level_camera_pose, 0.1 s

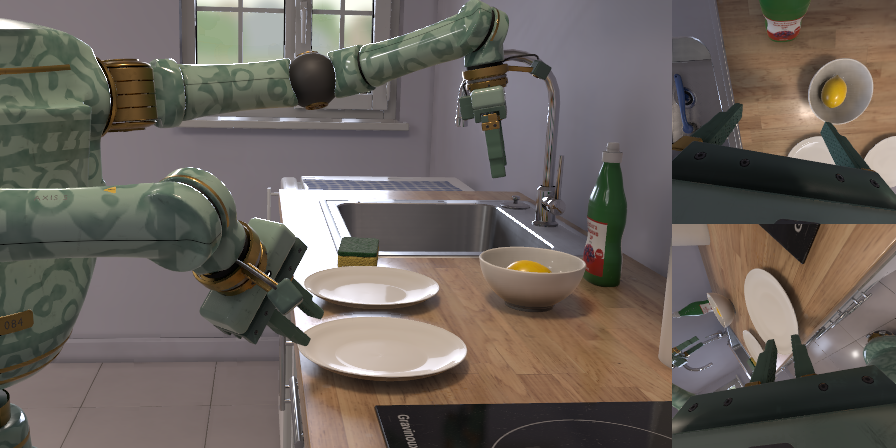R -27 291 843, 50 65 58, -42 76 -49, 21. L 259 180 1299, 20 98 -4, -21 1 -98, 110. Camera 367, 1 21 98, 100 -2 0
R493573461550565558458576451021 L565545575520598496479501402110

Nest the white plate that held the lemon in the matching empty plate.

R494578462552562559459579454021
